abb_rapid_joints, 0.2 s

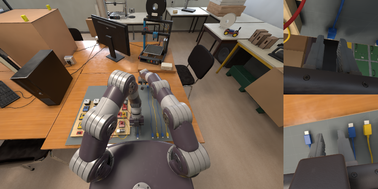R joints -15 62 22 36 -12 36 23, 697 -40 77, 45 0 -89, 0 -100 0, 27. L joints -28 45 13 111 -156 -48 5, 238 20 50, -61 -2 -79, 0 -100 2, 27. Torso joints 626. Base. Camera 18 -3 765, 62 -2 -79, -3 -100 0
T_ROB_R: MoveAbsJ [-15.5,61.7,21.6,35.5,-11.7,35.8,23.3], vmax, fine, tool0;
T_ROB_R: g_MoveTo 26.6;
T_ROB_L: MoveAbsJ [-27.9,45.1,12.9,110.6,-156.2,-47.7,5.3], vmax, fine, tool0;
T_ROB_L: g_MoveTo 26.6;
Set_torso [626.0];
Set_base [0.0,0.0,0.0];

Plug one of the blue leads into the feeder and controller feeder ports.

T_ROB_R: MoveAbsJ [-15.5,61.6,21.7,35.6,-11.7,35.8,23.3], vmax, fine, tool0;
T_ROB_L: MoveAbsJ [-26.7,51.4,11.9,104.8,-156.9,-55.2,5.3], vmax, fine, tool0;
